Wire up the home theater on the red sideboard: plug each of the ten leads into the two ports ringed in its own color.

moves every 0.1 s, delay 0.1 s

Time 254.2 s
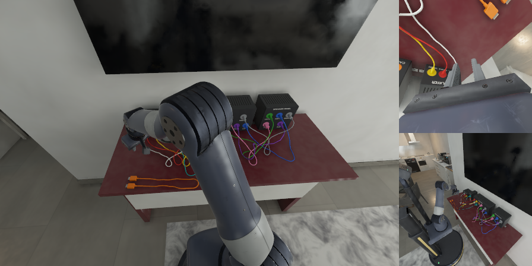C546 R429645360466591522445500416031e500546298 E494546

R502514455500470501500
R501513457501472505500
R500513459501476510500
R497513464502480513500
R491515473501485512500
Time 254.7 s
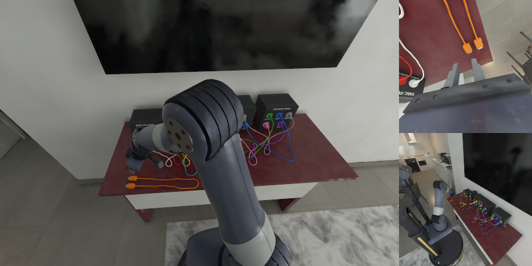C546 R429652337450587503492499400031e502543295 E494546

R487516482500490508500
R488512492500495504500
R492508498
R496504500
hold
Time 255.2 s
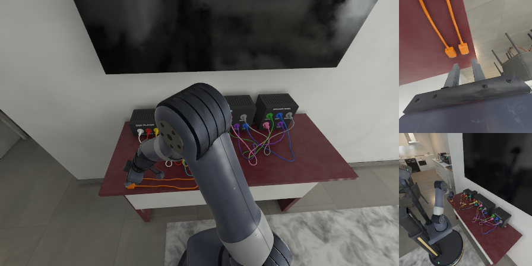C546 R424658331442581497505500400031e497547298 E494546

hold
R502506497500502500500
R503511495500503500500
R503516495500503500500
R502518497
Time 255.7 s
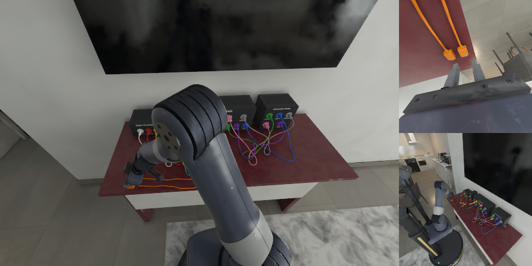C546 R424661330442581499502500400031e495548298 E494546

R502519498500501500500
R502516499
R501512499
R501507500
hold
